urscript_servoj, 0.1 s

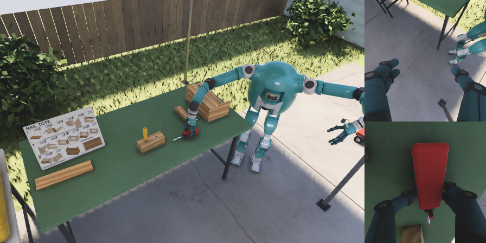R joints 68 67 -37 57 72 -77 -54, 621 -509 27, 22 -3 -98, 55 83 9, 34, tips 0 -21 142, 12 31 148, -12 31 148. L joints 68 105 -44 86 141 -84 4, 464 410 251, 10 -60 -79, -99 -5 -9, 107, tips 0 63 146, 12 -61 147, -12 -61 147. Torso joints 423. Base. Camera 1867 -124 1359, -69 -24 -68, -38 93 5
servoj([1.1821, 1.1608, -0.6483, 1.0021, 1.2627, -1.3400, -0.9413]) # right
rq_move(185) # right
set_thumb([0.000, -0.021, 0.142]) # right
set_index([0.012, 0.031, 0.148]) # right
set_middle([-0.012, 0.031, 0.148]) # right
servoj([1.1937, 1.8264, -0.7756, 1.4936, 2.4522, -1.4578, 0.0663]) # left
rq_move(39) # left
set_thumb([0.000, 0.063, 0.146]) # left
set_index([0.012, -0.061, 0.147]) # left
set_middle([-0.012, -0.061, 0.147]) # left
set_torso([0.423])
set_base([0.000, 0.000, 0.0000])

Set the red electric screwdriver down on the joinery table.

servoj([1.1738, 1.1442, -0.6502, 0.9872, 1.2553, -1.3217, -0.9440]) # right
rq_move(216) # right
set_thumb([0.000, 0.016, 0.118]) # right
set_index([0.012, -0.005, 0.135]) # right
set_middle([-0.012, -0.005, 0.134]) # right
servoj([1.1949, 1.8228, -0.7755, 1.4912, 2.4497, -1.4595, 0.0680]) # left
rq_move(38) # left
set_base([0.000, 0.000, -0.0001])
